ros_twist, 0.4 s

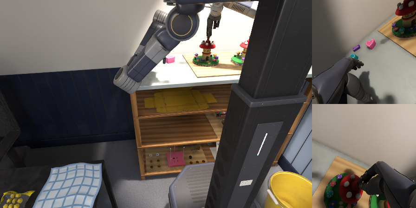R 572 -83 1047, 1 0 -100, 96 -28 1, 0, tips 15 40 125, 24 51 126, 6 50 125, -10 40 66, -22 39 59. L 406 234 975, 0 0 -100, -100 0 0, 96, tips 15 12 123, 21 -106 124, 4 -106 125, -13 -107 122, -28 -104 102. Base. Camera -532 367 1303, 83 -8 -55, -11 -99 -3

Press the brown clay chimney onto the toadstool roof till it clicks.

right_twist: {linear: {x: 0.000, y: 0.001, z: -0.023}, angular: {x: 0.00, y: 0.00, z: 0.00}}
right_gripper: {position: 0.000}
right_thumb: {thumb_x: 0.000, thumb_y: 0.004, thumb_z: -0.004}
right_index: {index_x: -0.002, index_y: -0.007, index_z: -0.002}
right_middle: {middle_x: 0.000, middle_y: -0.005, middle_z: -0.003}
right_ring: {ring_x: 0.000, ring_y: 0.000, ring_z: -0.005}
right_little: {little_x: -0.001, little_y: 0.000, little_z: -0.006}
left_twist: {linear: {x: -0.001, y: -0.001, z: 0.001}, angular: {x: 0.00, y: 0.00, z: 0.00}}
left_gripper: {position: 0.096}
left_thumb: {thumb_x: 0.000, thumb_y: 0.000, thumb_z: 0.000}
left_index: {index_x: 0.000, index_y: 0.000, index_z: 0.000}
left_middle: {middle_x: 0.000, middle_y: 0.000, middle_z: 0.000}
left_ring: {ring_x: 0.000, ring_y: 0.000, ring_z: 0.000}
left_little: {little_x: 0.000, little_y: 0.000, little_z: 0.000}
cmd_vel: {linear: {x: 0.000, y: 0.000}, angular: {z: 0.000}}
